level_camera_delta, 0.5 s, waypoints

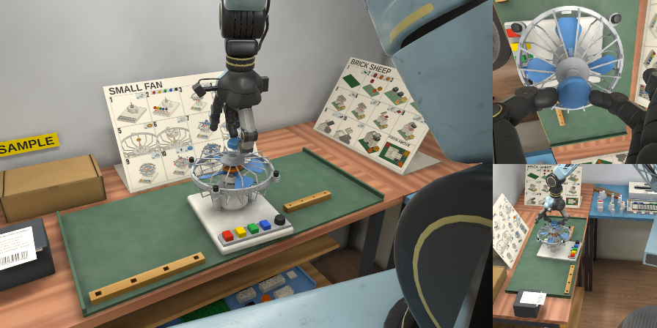R -16 366 812, -3 100 7, -33 -8 94, 40, tips 0 -34 158, 30 100 174, 0 29 161, -30 100 174. Camera 566, 1 46 89, 100 -1 0

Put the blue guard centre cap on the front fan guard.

R489518496500500500486t500503499i500500500m500494498r500500500
